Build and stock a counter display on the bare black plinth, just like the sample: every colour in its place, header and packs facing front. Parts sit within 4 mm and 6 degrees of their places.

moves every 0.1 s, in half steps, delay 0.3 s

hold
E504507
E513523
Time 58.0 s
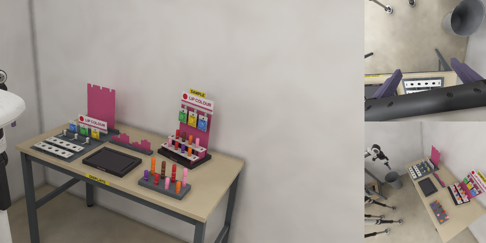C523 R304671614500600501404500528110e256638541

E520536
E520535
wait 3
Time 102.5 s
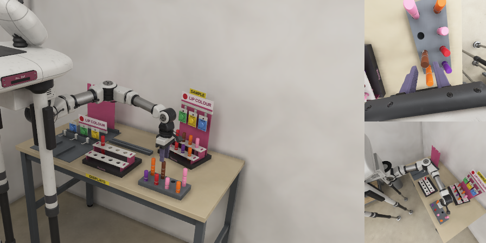C523 R497704614500600500456500410035e418635658

R501540502502500499500
R500544500
R500534500500500500465
R500520500
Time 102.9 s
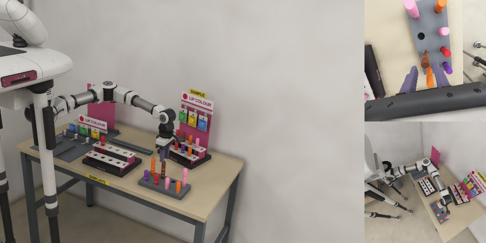C523 R497705615500600500456500410035e418636658

hold
hold
hold
hold
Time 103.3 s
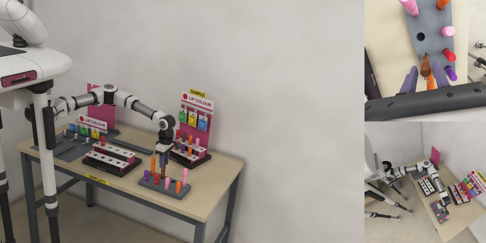C523 R497712615500600500456500410033e419639658

R500494500
R500474500
R498446501
R496414504e487466506
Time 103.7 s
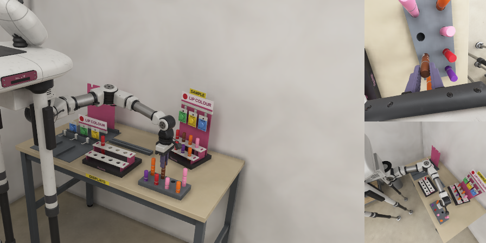C523 R497713615500600500456501410020e419639658

R490392507e483450506
R473384518e470440512
R453390528e450442525
R426416544e426458541
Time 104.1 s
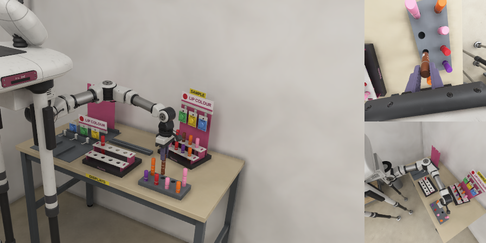C523 R497699615501600500456501410020e418635659

R406444558
R392472567
R386488568
R382502568
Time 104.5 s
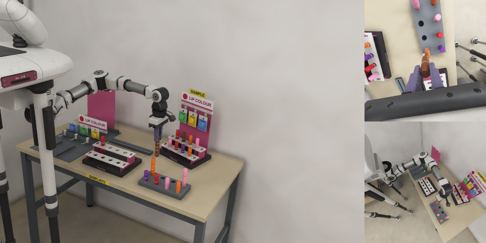C523 R485679622501600501456501410020e408623664

R382510568
R382516568
R383518565
R383518565
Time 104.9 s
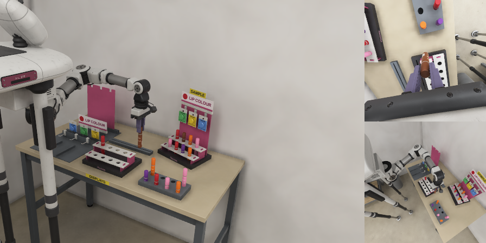C523 R461677636501600501456501410020e383621674

R384518564498500501500e366530495
R395526559
R412534548
R445542529
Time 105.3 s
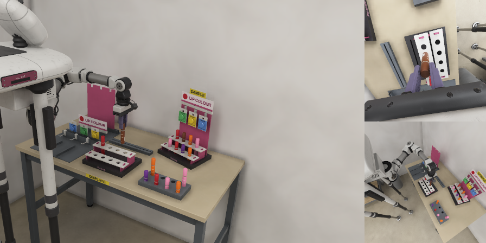C523 R437680650501600501456501410020e354624677

R478544513
R496530504
hold
hold
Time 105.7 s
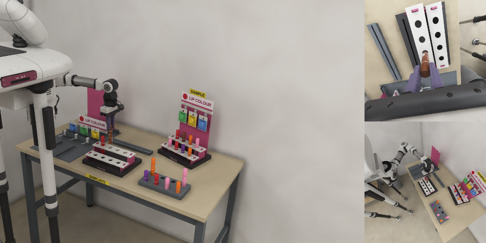C523 R422687658501600500456500410020e333630674

hold
R502508499
R502514499
R502518499
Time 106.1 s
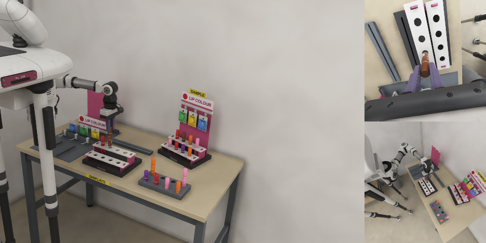C523 R421690658500600500456500410020e332632675

R500520500
R500534500
R500548500
R500556500
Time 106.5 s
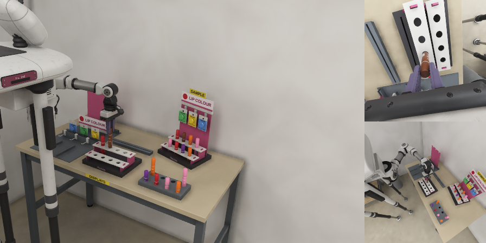C523 R422692658500600500456500410020e332633675

R500554500
R499542498
R499526498
R500512500
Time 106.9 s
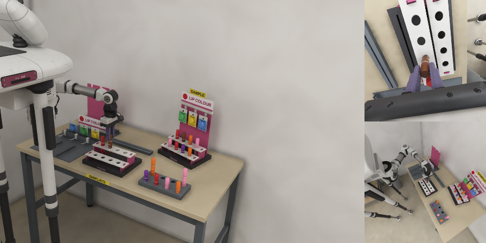C523 R422703659500600500456500410020e333637675

hold
hold
R500500500500502500512
hold
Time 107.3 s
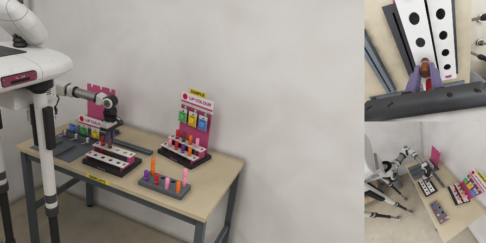C523 R422708658500600500456500410020e333640676

hold
hold
hold
hold
R500486500
